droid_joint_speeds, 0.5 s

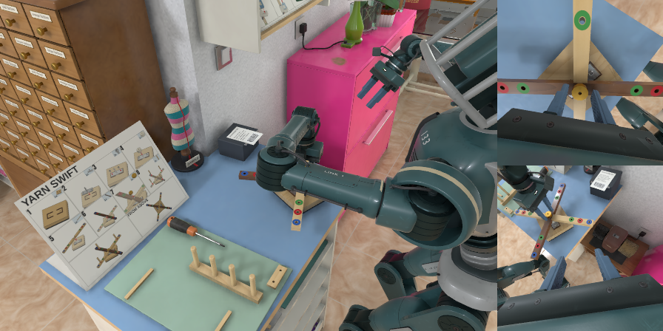R joints 63 85 -48 127 -74 64 -12, 401 -247 238, 38 52 -77, 81 -59 0, 55. L joints 95 19 -102 93 -86 80 0, 454 38 91, 0 0 -100, -96 -29 0, 42. Torso joints 358. Base. Camera -50 834 909, 52 -57 -64, -77 -64 -6

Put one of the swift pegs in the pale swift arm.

[0.00, 0.00, 0.00, 0.00, 0.00, 0.00, 0.00, 0.50, 0.01, 0.00, 0.00, 0.00, 0.01, 0.00, 0.82, 0.62, 0.000, 0.000, 0.000, 0.000]
